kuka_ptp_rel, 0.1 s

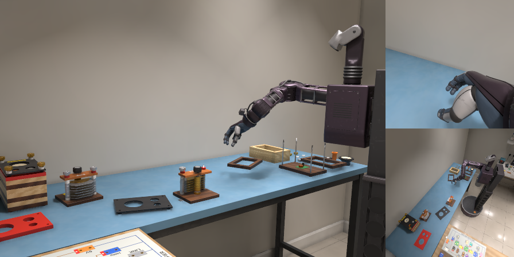R joints 98 -2 -105 100 51 -80 140, 483 171 169, 15 40 -90, 93 -36 0, 39, tips 12 14 105, 20 65 105, 5 65 105, -8 34 55, -18 33 50. Torso joints 651. Base. Camera -432 1368 455, 68 -72 -15, -72 -69 1

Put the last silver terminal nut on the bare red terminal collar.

PTP_REL {A1 -0.08, A2 -0.22, A3 -0.03, A4 -0.43, A5 0.07, A6 0.11, A7 -0.20}
GRIP(38.8)
SET_base({forward -12.6, left -12.9, turn_left -2.37})
